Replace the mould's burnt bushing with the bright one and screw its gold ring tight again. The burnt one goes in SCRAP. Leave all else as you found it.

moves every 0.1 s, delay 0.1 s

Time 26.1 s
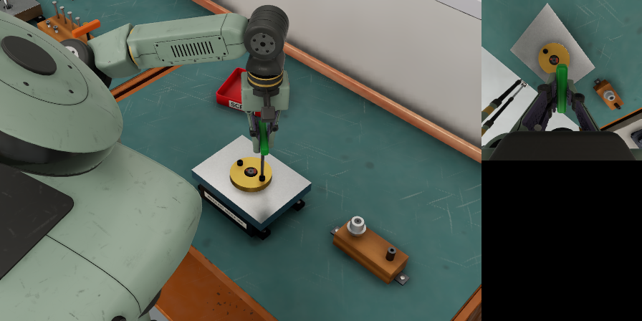C546 R509701458500600500599500484014e423667468

R500500500500555500500e500499500
R500500499500556500500e500500500
R501500499499552500500e501501501
R501502500499534500500e499498499
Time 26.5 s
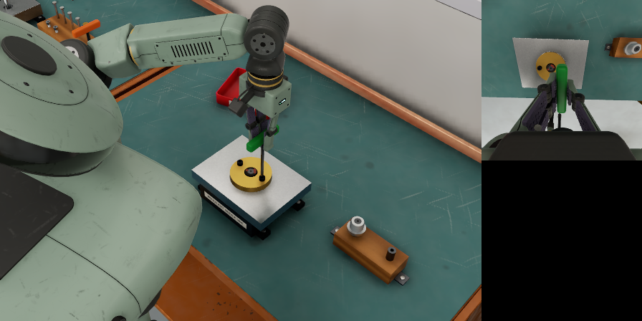C546 R509701458500600500564500423014e423667468

R500504500e496494497
R499504500e496496497
R500504500e498499499
R500503500500500500500
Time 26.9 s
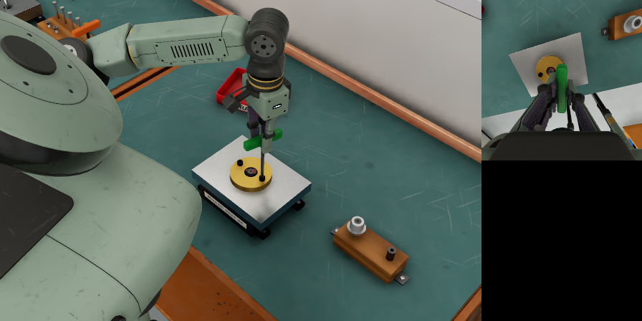C546 R509703458500600500548500412014e422666468

hold
hold
R500500500500477500500
R500499500500455500500
